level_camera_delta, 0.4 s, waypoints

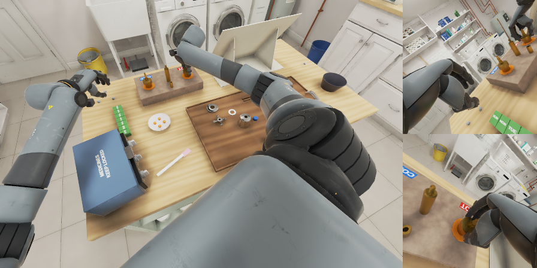R -73 502 721, 1 100 0, -29 1 96, 32, tips 10 21 123, 26 70 124, 6 70 125, -13 41 59. L -388 441 510, 4 89 46, -8 47 -88, 32, tips 17 -23 124, 26 -71 125, 6 -71 124, -15 -71 121. Base. Head -40 57. Camera 589, 0 83 55, 100 0 0

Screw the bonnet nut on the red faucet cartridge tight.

R500500500500510500484t513532490i499485496m500485495r500501498 L501500500500500500501t500500500i500500500m500501500r500500500 B500500499
